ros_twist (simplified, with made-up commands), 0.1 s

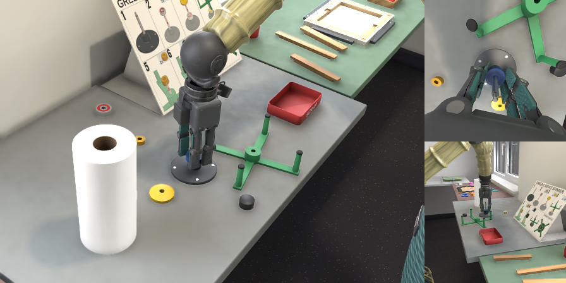R 650 -21 47, 0 0 -100, -81 58 0, 35. Camera 299 802 779, 28 -74 -62, -90 -42 9

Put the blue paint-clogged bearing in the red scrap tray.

twist: {linear: {x: 0.000, y: 0.000, z: 0.000}, angular: {x: 0.00, y: 0.00, z: 0.00}}
gripper: {position: 0.021}
